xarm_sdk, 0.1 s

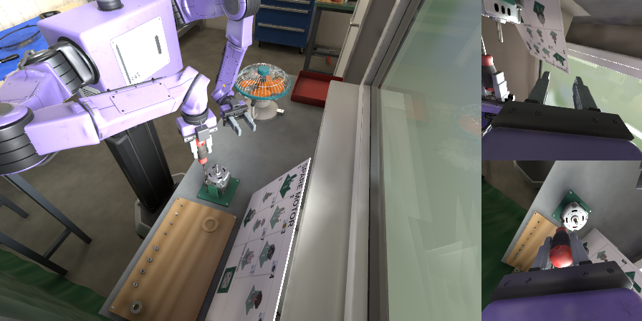R 395 -129 227, 0 0 -100, 55 84 0, 33. L 444 68 174, 80 -60 -6, 60 80 -1, 46. Base. Camera 721 -513 755, -29 58 -76, 89 46 1
right.set_servo_cartesian([395.3, -129.0, 227.1, -179.9, -0.1, 146.7])
right.set_gripper_position(300)
left.set_servo_cartesian([444.5, 68.0, 174.2, -172.6, 86.5, 150.8])
left.set_gripper_position(418)
base.move(0.0, 0.0, 0.0)

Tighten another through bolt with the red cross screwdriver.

right.set_servo_cartesian([395.2, -128.9, 227.0, -179.9, -0.1, 147.2])
right.set_gripper_position(3)
left.set_servo_cartesian([444.8, 67.8, 174.4, -172.5, 86.5, 150.8])
base.move(0.1, 0.0, 0.0)
